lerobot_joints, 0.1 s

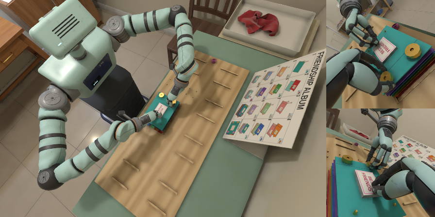R joints 87 70 -66 123 77 -30 47, 511 -24 866, 0 48 -88, 62 69 38, 0, tips 12 35 103, 18 42 105, 3 41 104. L joints 103 62 -74 97 139 -70 -23, 546 77 860, 0 0 -100, 6 100 0, 21, tips 18 -22 105, 20 -57 106, 2 -52 105. Torso joints 103. Base. Camera 739 -164 1551, -29 24 -93, 84 53 -13
{"right_j1.pos": 87.1, "right_j2.pos": 69.7, "right_j3.pos": -66.5, "right_j4.pos": 123.5, "right_j5.pos": 77.2, "right_j6.pos": -30.3, "right_j7.pos": 47.5, "right_grip.pos": 0, "right_thumb_x.pos": 11.7, "right_thumb_y.pos": 35.2, "right_thumb_z.pos": 103.2, "right_index_x.pos": 18.1, "right_index_y.pos": 42.1, "right_index_z.pos": 105.3, "right_middle_x.pos": 3.3, "right_middle_y.pos": 40.7, "right_middle_z.pos": 104.3, "left_j1.pos": 102.6, "left_j2.pos": 62.0, "left_j3.pos": -73.8, "left_j4.pos": 97.0, "left_j5.pos": 139.4, "left_j6.pos": -70.1, "left_j7.pos": -23.3, "left_grip.pos": 26, "left_thumb_x.pos": 17.7, "left_thumb_y.pos": -21.5, "left_thumb_z.pos": 104.8, "left_index_x.pos": 19.6, "left_index_y.pos": -57.5, "left_index_z.pos": 106.0, "left_middle_x.pos": 1.5, "left_middle_y.pos": -52.2, "left_middle_z.pos": 104.6, "t1.pos": 102.6, "forward.pos": 0.0, "left.pos": 0.0, "turn_left.pos": 0.0}

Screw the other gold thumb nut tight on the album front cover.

{"right_j1.pos": 87.0, "right_j2.pos": 69.5, "right_j3.pos": -66.6, "right_j4.pos": 123.4, "right_j5.pos": 77.1, "right_j6.pos": -30.4, "right_j7.pos": 47.6, "right_grip.pos": 0, "right_thumb_x.pos": 12.1, "right_thumb_y.pos": 38.0, "right_thumb_z.pos": 102.6, "right_index_x.pos": 18.3, "right_index_y.pos": 39.9, "right_index_z.pos": 105.2, "right_middle_x.pos": 3.4, "right_middle_y.pos": 39.9, "right_middle_z.pos": 104.3, "left_j1.pos": 106.2, "left_j2.pos": 66.7, "left_j3.pos": -79.3, "left_j4.pos": 106.2, "left_j5.pos": 122.1, "left_j6.pos": -56.6, "left_j7.pos": 1.0, "left_grip.pos": 35, "left_thumb_x.pos": 16.7, "left_thumb_y.pos": -16.5, "left_thumb_z.pos": 104.8, "left_index_x.pos": 19.6, "left_index_y.pos": -62.4, "left_index_z.pos": 106.0, "left_middle_x.pos": 1.5, "left_middle_y.pos": -59.2, "left_middle_z.pos": 104.6, "t1.pos": 102.5, "forward.pos": 0.1, "left.pos": 0.1, "turn_left.pos": 0.0}
